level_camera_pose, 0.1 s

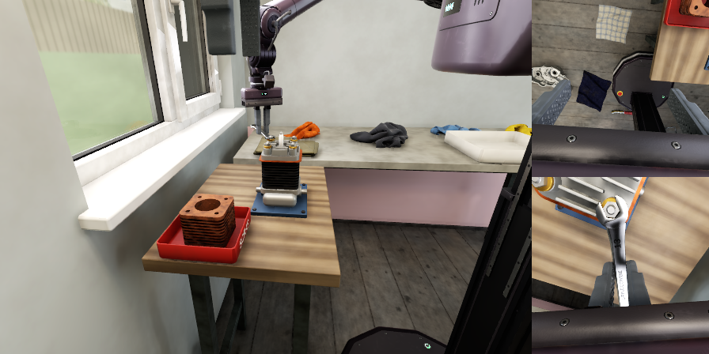R -14 194 808, 0 100 0, -94 0 -33, 13. L -25 -16 292, 0 100 0, 14 0 99, 110. Base. Camera 383, -1 40 92, 100 2 0
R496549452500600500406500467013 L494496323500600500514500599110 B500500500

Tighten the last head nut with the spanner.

R500549453500600500402500483000
